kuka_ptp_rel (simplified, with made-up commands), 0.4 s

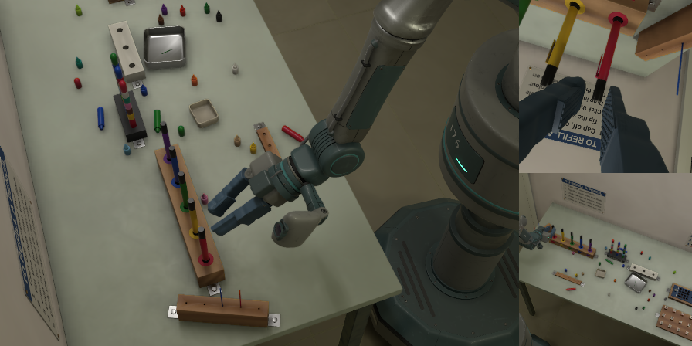R joints -12 42 119 9 -38 -4, 688 115 171, 83 7 -56, -9 100 0, 22. Torso joints 235. Base. Camera 755 701 1217, -13 -54 -83, -97 24 -1

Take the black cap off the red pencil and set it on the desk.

PTP_REL {A1 0.32, A2 2.50, A3 -5.65, A4 0.24, A5 3.11, A6 -0.66}
